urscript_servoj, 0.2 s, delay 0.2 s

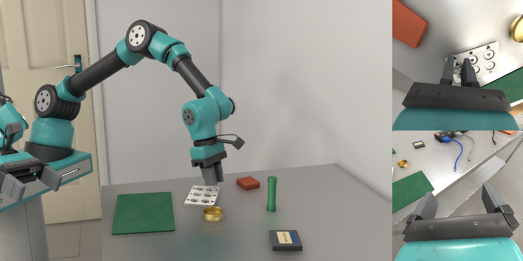R joints 2 23 137 4 -50 146, 572 -313 990, 94 3 -35, 10 -98 18, 94. L joints -3 53 75 152 -42 13, 759 122 891, 25 -3 -97, -12 -99 0, 18. Camera 1354 -868 1375, -53 80 -28, 84 55 -2
servoj([0.0433, 0.3929, 2.3947, 0.0635, -0.8740, 2.5547]) # right
rq_move(0) # right
servoj([-0.0537, 0.9193, 1.3049, 2.6449, -0.7291, 0.2312]) # left
rq_move(205) # left

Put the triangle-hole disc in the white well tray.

servoj([-0.0507, 0.9444, 1.2918, 2.6387, -0.7170, 0.2371]) # left
rq_move(211) # left
